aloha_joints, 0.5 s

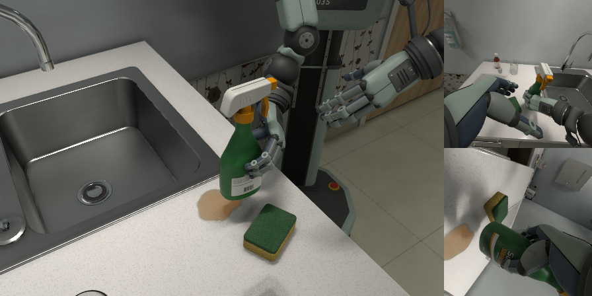R joints 129 -4 15 109 43 42 -39, 606 -234 285, 49 -73 -47, 84 55 1, 44, tips 15 13 105, 17 70 105, 3 69 105, -10 69 102. L joints 107 9 79 52 36 -43 -30, 593 -90 429, -47 -61 -64, -84 54 11, 81, tips 13 10 103, 18 -89 104, 3 -89 105, -11 -90 102. Torso joints 780. Camera 1139 -255 788, -75 -3 -66, -4 100 0
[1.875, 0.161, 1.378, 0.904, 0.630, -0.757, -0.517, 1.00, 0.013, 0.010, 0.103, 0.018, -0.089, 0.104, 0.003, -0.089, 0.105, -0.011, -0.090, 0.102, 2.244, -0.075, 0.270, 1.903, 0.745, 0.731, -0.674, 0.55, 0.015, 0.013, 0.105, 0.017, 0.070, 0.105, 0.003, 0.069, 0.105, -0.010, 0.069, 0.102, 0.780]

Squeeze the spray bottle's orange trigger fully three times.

[1.705, -0.021, 1.396, 0.587, 0.478, -1.027, -0.488, 1.00, 0.013, 0.010, 0.103, 0.018, -0.089, 0.104, 0.003, -0.089, 0.105, -0.011, -0.090, 0.102, 2.319, -0.125, 0.342, 2.157, 0.731, 0.944, -0.669, 0.36, 0.011, 0.045, 0.095, 0.017, 0.053, 0.103, 0.003, 0.058, 0.103, -0.010, 0.063, 0.102, 0.781]
